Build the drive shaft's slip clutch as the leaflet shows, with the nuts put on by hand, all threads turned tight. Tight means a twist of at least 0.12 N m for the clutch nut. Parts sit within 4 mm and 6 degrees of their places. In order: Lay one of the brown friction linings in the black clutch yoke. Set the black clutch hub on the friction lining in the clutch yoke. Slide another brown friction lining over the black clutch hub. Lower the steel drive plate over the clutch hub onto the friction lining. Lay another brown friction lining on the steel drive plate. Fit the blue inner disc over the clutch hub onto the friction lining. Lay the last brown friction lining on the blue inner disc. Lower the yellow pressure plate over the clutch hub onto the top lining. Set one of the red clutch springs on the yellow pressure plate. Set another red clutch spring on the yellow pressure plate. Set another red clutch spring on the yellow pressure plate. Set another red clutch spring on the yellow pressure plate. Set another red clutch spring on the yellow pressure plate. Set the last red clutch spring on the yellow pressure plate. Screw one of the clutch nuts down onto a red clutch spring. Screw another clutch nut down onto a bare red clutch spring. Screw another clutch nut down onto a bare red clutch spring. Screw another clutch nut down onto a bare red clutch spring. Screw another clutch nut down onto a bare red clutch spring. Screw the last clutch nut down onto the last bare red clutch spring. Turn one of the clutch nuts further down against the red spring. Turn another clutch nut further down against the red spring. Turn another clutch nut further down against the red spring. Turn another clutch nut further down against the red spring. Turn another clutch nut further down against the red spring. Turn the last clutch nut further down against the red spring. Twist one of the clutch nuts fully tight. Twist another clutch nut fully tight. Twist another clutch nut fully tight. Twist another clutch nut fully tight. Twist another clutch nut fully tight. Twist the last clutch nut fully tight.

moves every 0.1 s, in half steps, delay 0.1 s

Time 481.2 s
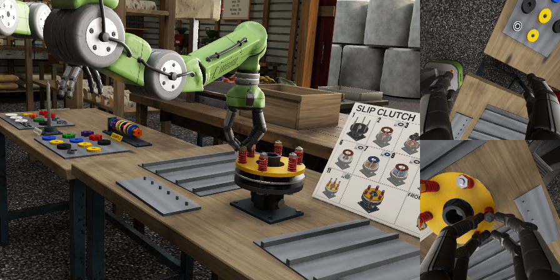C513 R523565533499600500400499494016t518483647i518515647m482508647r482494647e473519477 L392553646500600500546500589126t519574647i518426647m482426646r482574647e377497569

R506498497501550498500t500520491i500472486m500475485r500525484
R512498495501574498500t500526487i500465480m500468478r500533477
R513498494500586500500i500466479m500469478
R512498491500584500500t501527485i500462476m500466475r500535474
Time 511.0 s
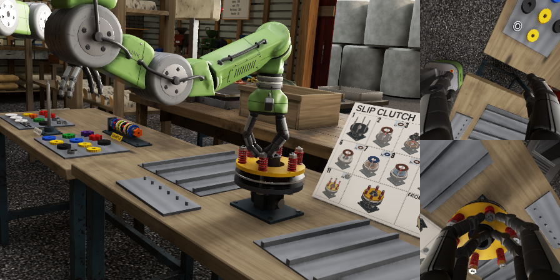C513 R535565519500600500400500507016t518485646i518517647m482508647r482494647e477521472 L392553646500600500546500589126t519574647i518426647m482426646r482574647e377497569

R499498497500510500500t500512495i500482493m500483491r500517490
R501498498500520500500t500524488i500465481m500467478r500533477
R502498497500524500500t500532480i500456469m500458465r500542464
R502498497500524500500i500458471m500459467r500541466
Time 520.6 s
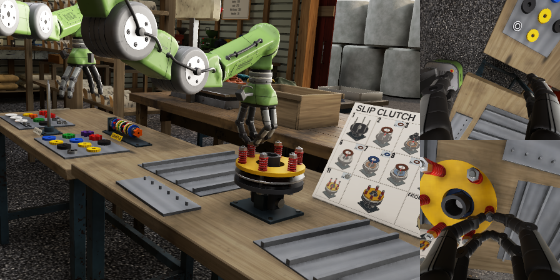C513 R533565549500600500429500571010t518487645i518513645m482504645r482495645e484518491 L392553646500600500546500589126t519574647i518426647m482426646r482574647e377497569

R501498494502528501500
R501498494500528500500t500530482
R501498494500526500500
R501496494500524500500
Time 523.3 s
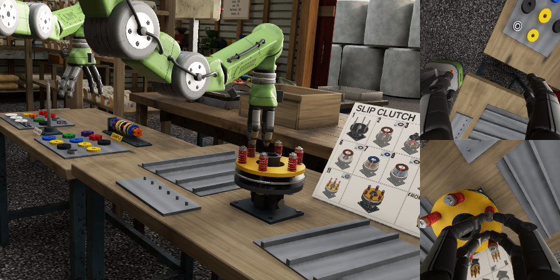C513 R535565546500600500494500600010t518487645i518513645m482504645r482495645e485520490 L392553646500600500546500589126t519574647i518426647m482426646r482574647e377497569

R499496497500510500500
R499496495500520500500
R499496495500526500500
R499496495500526500500
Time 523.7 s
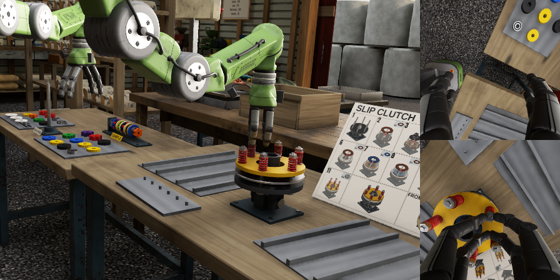C513 R535565546500600500506500600010t518487645i518513645m482504645r482495645e484520489 L392553646500600500546500589126t519574647i518426647m482426646r482574647e377497569

R499496495500526500500
R499496495500524500500
R498496496502516501500
Ri499458471
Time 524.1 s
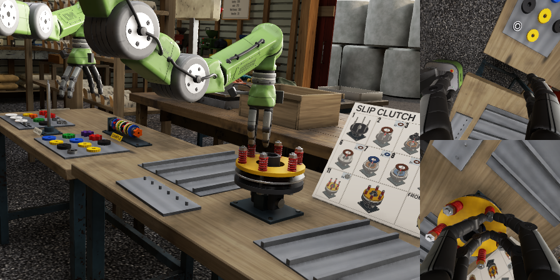C513 R534565545500600500521500598010t517487645i518513645m482504645r482495645e484521489 L392553646500600500546500589126t519574647i518426647m482426646r482574647e377497569

Ri499458471
R498496499500500500500i499458471
R498496499500502500500i498458471
R499496497500510500500i498458471
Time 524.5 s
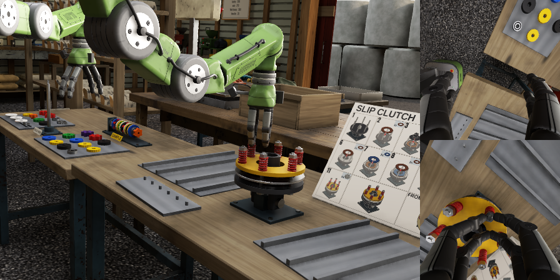C513 R534565545500600500522500598010t517487645i518513645m482504645r482495645e484521489 L392553646500600500546500589126t519574647i518426647m482426646r482574647e377497569

R498496496500518500500i498458471
R498496496500522500500i498458471
R498498496500522500500i498458471
R499496495500522500500i498458471
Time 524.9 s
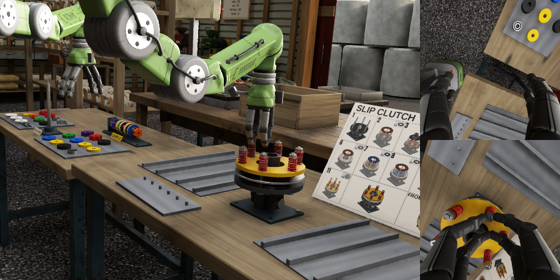C513 R534565544500600500535500594010t517487645i518513645m482504645r482495645e484522489 L392553646500600500546500589126t519574647i518426647m482426646r482574647e377497569

R499496495500522500500i498458471
R498498496500516500500t502530482i498457471
Ri498458471
Ri498458470
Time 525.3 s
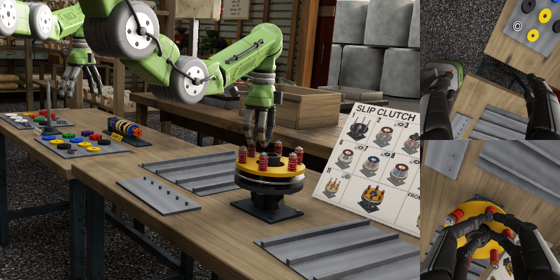C513 R534565544500600499544500590010t517487645i518513645m482504645r482495645e484522488 L392553646500600500546500589126t519574647i518426647m482426646r482574647e377497569

Ri497457470
Rt501524487i498466480m500467477r500533477
R498496499500500500500t500509497i499487495m500488494r500513494
Rt500499500i500500501m500501500r500500501
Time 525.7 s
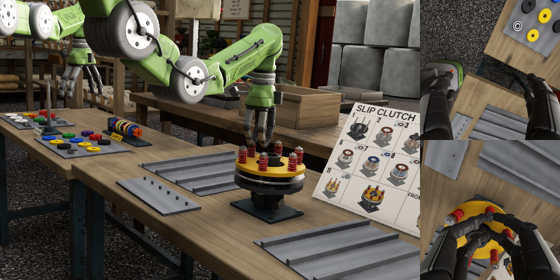C513 R534565544500600499544500590011t517486646i518513646m482504645r482494645e484522488 L392553646500600500546500589126t519574647i518426647m482426646r482574647e377497569

R498498499502498501500t500499500i500501500r500499500
R499498497502496501500t500499499i500502499m500501499r500498499
R499498497500494500500t500499499i500502499m500501499r500498499
R501496498500494500500t501496500i500505500m500506500r500494500
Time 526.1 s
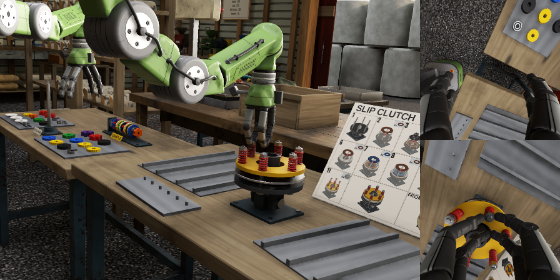C513 R534565544500600500541500591016t517483646i518516646m482507645r482492645e484522488 L392553646500600500546500589126t519574647i518426647m482426646r482574647e377497569

R500492500500494500500t501494501i500506501m500512501r500490501
R499486497500494500500i500504501r500490501
R502470492500490500500t501499501i500501501m500508501
R508458486500478500500t500502500
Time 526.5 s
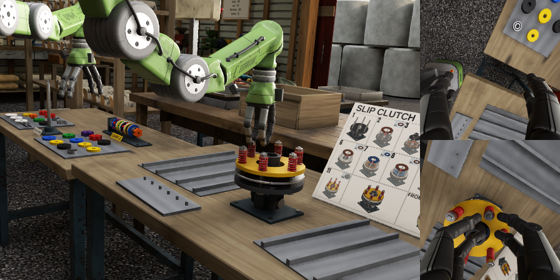C513 R534561544500600500536500593026t518478647i518521646m482518646r482482646e484520489 L392553646500600500546500589126t519574647i518426647m482426646r482574647e377497569

R518468476500452500500r500498500
R525488464500430500500
R530498460500418500500
R533500459500416500500
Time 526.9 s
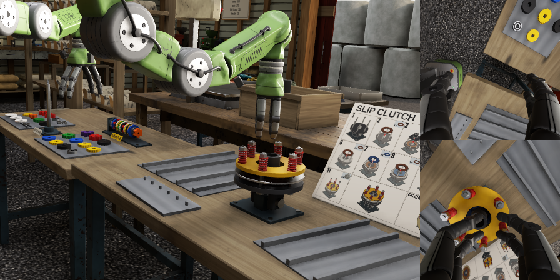C513 R540557538500600500490500599024t518480646i518520647m482519647r482480647e486517486 L392553646500600500546500589126t519574647i518426647m482426646r482574647e377497569

R533500459500416500500
R531500458498416499500
R530498460498416499500
R530498460500416500500
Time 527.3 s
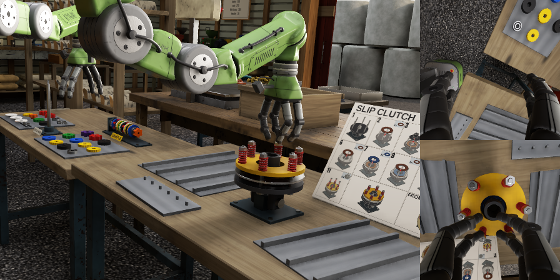C513 R547558529500600500433500574023t518480646i518520647m482519647r482480647e489515482 L392553646500600500546500589126t519574647i518426647m482426646r482574647e377497569

R530502460500416500500
R529508461500422500500
R520526472500446500500
R510540487500474500500
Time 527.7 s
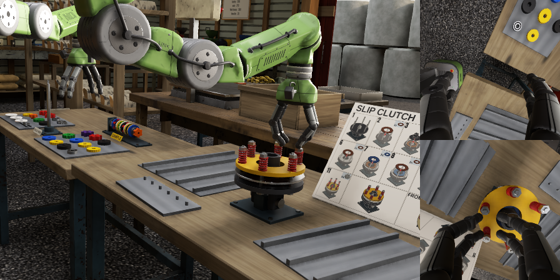C513 R553560522499600500404499530023t518480646i518520647m482519647r482480647e491514479 L392553646500600500546500589126t519574647i518426647m482426646r482574647e377497569

R501530494
R498510499499498497500
hold
hold
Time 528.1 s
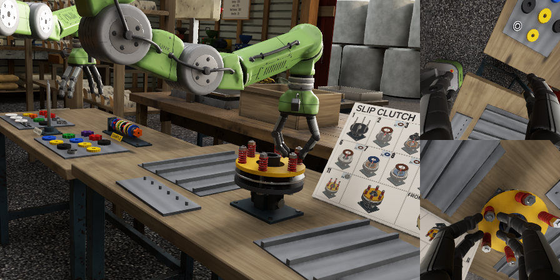C513 R553565522500600500403500526023t518480646i518520647m482519647r482480647e491516478 L392553646500600500546500589126t519574647i518426647m482426646r482574647e377497569

hold
R495498497502468501500t500505500i500495500m500495500r500505500
R490498497502440501500
R492498498500454500500i500494500m500495500r500505500
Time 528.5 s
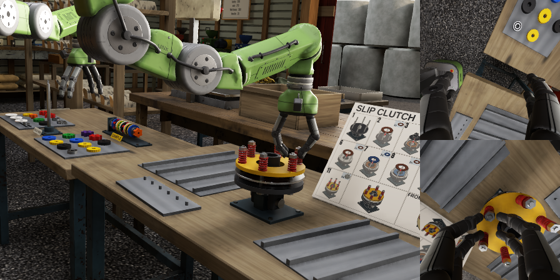C513 R552565522500600500400500504017t518484646i518517647m482516647r482483647e490515478 L392553646500600500546500589126t519574647i518426647m482426646r482574647e377497569

Rt500505500i500494500m500495500r500505500
Ri500499500m500495500r500505500
Rt501500500m500495500r500505500
Rm500495500r500505500
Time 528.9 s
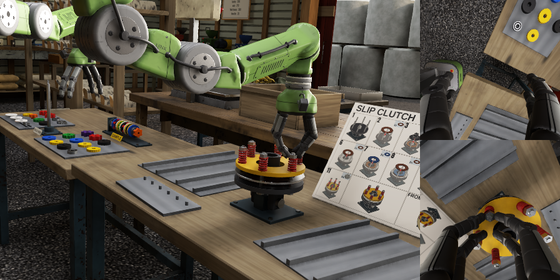C513 R552564522500600500400500497015t518485647i518516648m482511647r482489647e490515478 L392553646500600500546500589126t519574647i518426647m482426646r482574647e377497569

Ri500499499m500495500r500505500
Rm500495500r500505500
R498500496500502500500t500502499i500496499m500498499r500501499
R499500497500510500500t500514494i500479491m500482490r500518490
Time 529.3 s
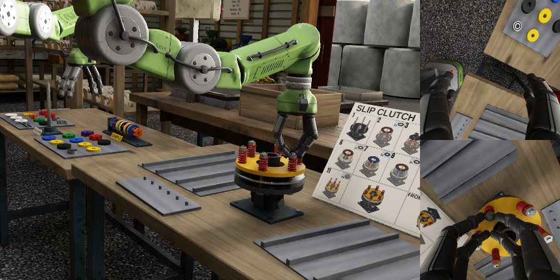C513 R552565522500600500400500497015t519485647i518516647m482507647r482493647e490515478 L392553646500600500546500589126t519574647i518426647m482426646r482574647e377497569

R501498498500518500500t500526486i500463478m500467476r500533477
R504498498500524500500t500534480i500455468m500459466r500541467
R504498498502524501500t500533480
R502496497500524500500i500457469m500461468
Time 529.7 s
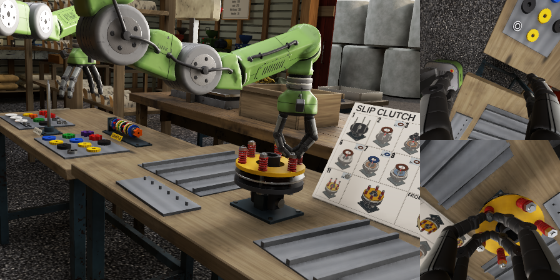C513 R553565522500600500401500513010t519487646i518513646m482504645r482495645e490516478 L392553646500600500546500589126t519574647i518426647m482426646r482574647e377497569

R502496497500524500500r500539469
R502498497500524500500
R502496497500522500500
R502496497500524500500
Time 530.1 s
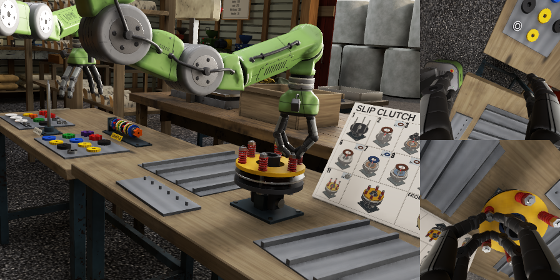C513 R554565522499600500405499530010t519487646i518513646m482504645r482495645e491516478 L392553646500600500546500589126t519574647i518426647m482426646r482574647e377497569

R502498497501522498500
R499496497501514498500
R499496497500504500500
R498498499
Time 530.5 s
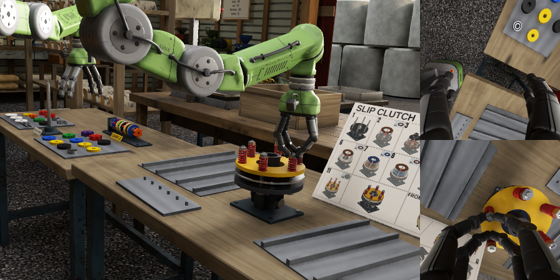C513 R554565522500600501408500540010t519487646i518513646m482504645r482495645e491516478 L392553646500600500546500589126t519574647i518426647m482426646r482574647e377497569

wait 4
R497498498
hold
hold
hold
R499498497500512500500
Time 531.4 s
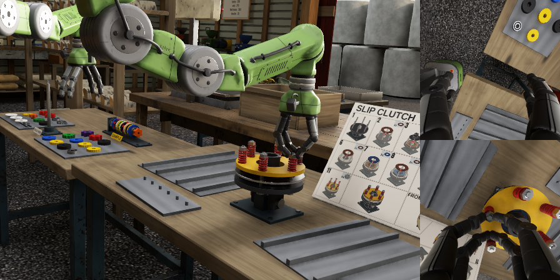C513 R554565522500600500408500540010t519487646i518513646m482504645r482495645e491516478 L392553646500600500546500589126t519574647i518426647m482426646r482574647e377497569

R500498496500524500500
R500498496500534500500
R503498495500538500500
R501498494500534500500
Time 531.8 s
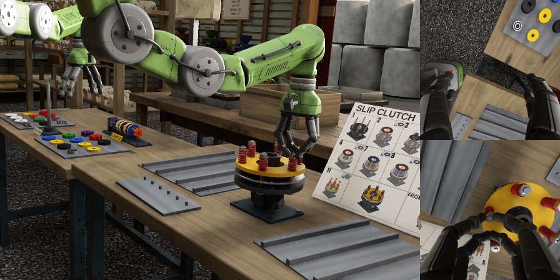C513 R555565521500600500417500556010t519487646i518513646m482504645r482495645e492517478 L392553646500600500546500589126t519574647i518426647m482426646r482574647e377497569

R500498496500530500500
R500498496500528500500
R500498496500528500500
R500498496500526500500
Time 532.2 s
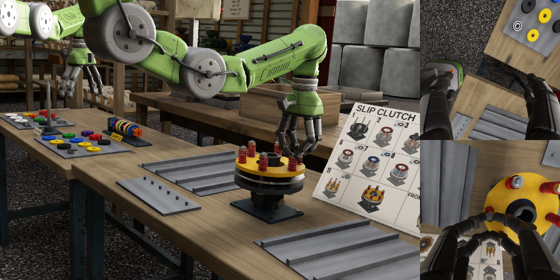C513 R555565521500600500432499573010t519487646i518513646m482504645r482495645e492517478 L392553646500600500546500589126t519574647i518426647m482426646r482574647e377497569

R499498495500524500500
R498498496500516500500
hold
hold
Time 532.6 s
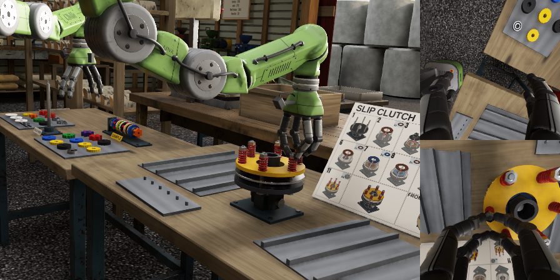C513 R556565520500600500443500582010t518487646i518513646m482504645r482495645e492518478 L392553646500600500546500589126t519574647i518426647m482426646r482574647e377497569

R498498496500510500500
R500498496500520500500
R500498496500524500500
R499498495500522500500
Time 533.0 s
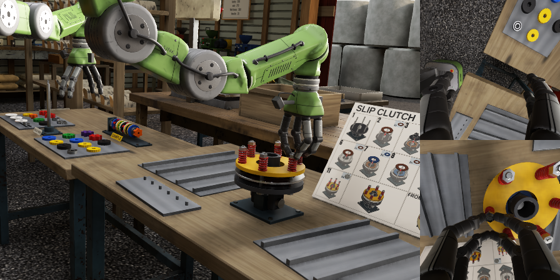C513 R556565520500600500451500587010t518487646i518513646m482504645r482495645e493518478 L392553646500600500546500589126t519574647i518426647m482426646r482574647e377497569

R499498495500522500500
R499498495500524500500
R499498495500524500500
R499498495500524500500
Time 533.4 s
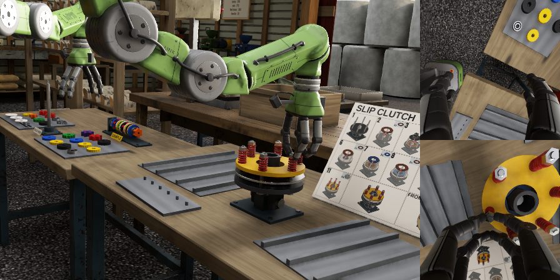C513 R556565519500600500466500594010t518487646i518513646m482504645r482495645e493519477 L392553646500600500546500589126t519574647i518426647m482426646r482574647e377497569

R499498495500524500500
R499498495500522500500
R499500497500514500500
hold
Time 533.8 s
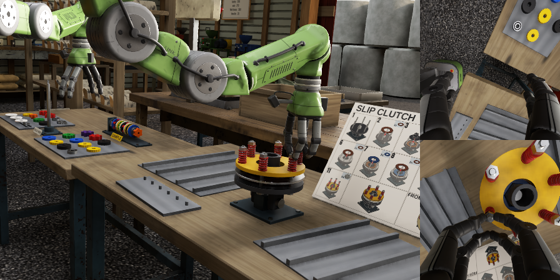C513 R556565518499600500482500598010t518487646i518513646m482504645r482495645e493519477 L392553646500600500546500589126t519574647i518426647m482426646r482574647e377497569

hold
hold
hold
R498500496500510500500
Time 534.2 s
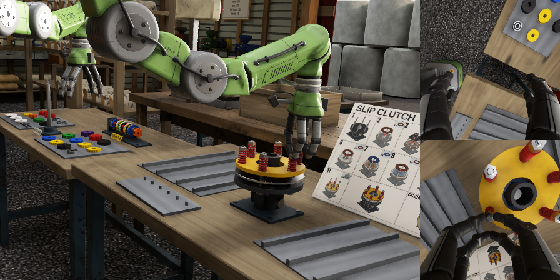C513 R557565518499600500482499598010t518487646i518513646m482504645r482495645e493519477 L392553646500600500546500589126t519574647i518426647m482426646r482574647e377497569

R499500495500518500500
R499500495498522499500
R499500495498524499500i499457470
R499500495500522500500i499457470
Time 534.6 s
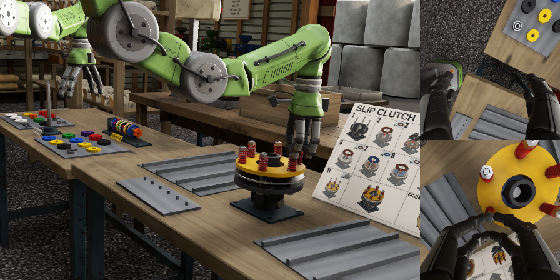C513 R557565518499600500494500600010t517487646i518513646m482504645r482495645e493520477 L392553646500600500546500589126t519574647i518426647m482426646r482574647e377497569

R499500495500520500500i499457470
R498500496501514498500i498457470
Rt502532480i498457470
Ri498457470
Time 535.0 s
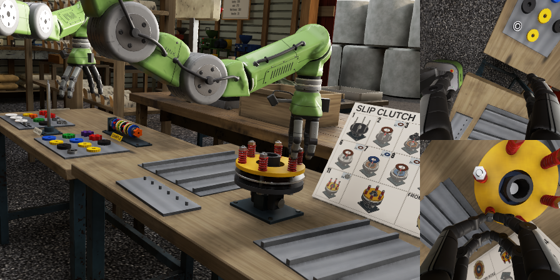C513 R557565517500600501505499600010t517487646i518513646m482504645r482495645e493520477 L392553646500600500546500589126t519574647i518426647m482426646r482574647e377497569

Ri498457470
Ri498457470
R498500496500506500500i498457470
R498500496500514500500i498457470
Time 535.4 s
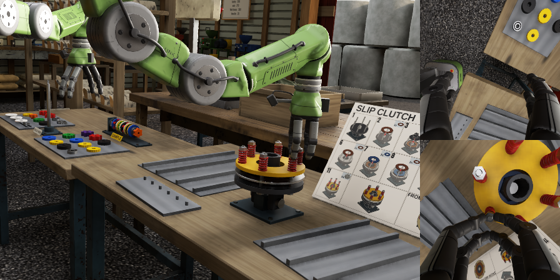C513 R557565517500600501506499600010t518487646i518513646m482504645r482495645e493520476 L392553646500600500546500589126t519574647i518426647m482426646r482574647e377497569

R498500496498518499500i498457470
R499500495498520499500i498457470
R499500495500520500500i497457470
R499500495500520500500i497457470
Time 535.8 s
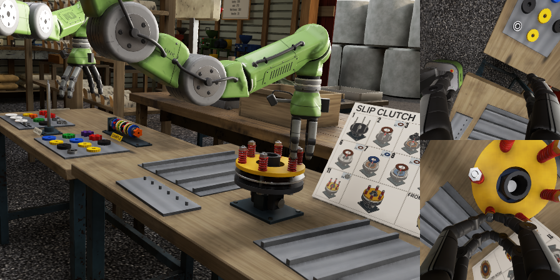C513 R556565517500600500517500598010t517487646i518513646m482504645r482495645e493521476 L392553646500600500546500589126t519574647i518426647m482426646r482574647e377497569

R498500496500516500500i497457470
R498500496500510500500i497457470
Ri497457470
Ri497457470
